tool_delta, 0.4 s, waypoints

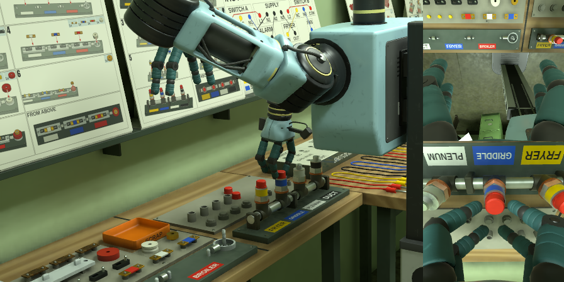R 131 478 1692, -11 99 8, -60 0 -80, 30, tips 18 -21 130, 19 25 131, -19 14 128, -19 -14 128. L -67 209 1403, 0 100 0, 60 0 80, 112, tips 19 66 131, 19 -66 131, -19 -66 131, -19 66 131. Base. Camera 597, -1 23 97, 100 5 0

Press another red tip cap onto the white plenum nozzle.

R456485475496494486503t500497501i500500500m500510502r500489503 L500500500 B500500500
